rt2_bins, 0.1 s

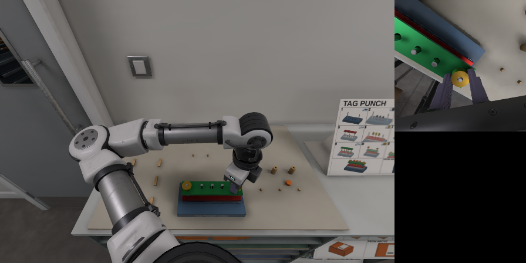R 516 -124 994, -1 0 -100, 74 -67 0, 27. Base. Head 0 42. Camera 254 0 1454, 74 0 -67, 0 -100 0

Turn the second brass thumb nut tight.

0 128 127 128 127 129 93 255 128 128 128 128 128
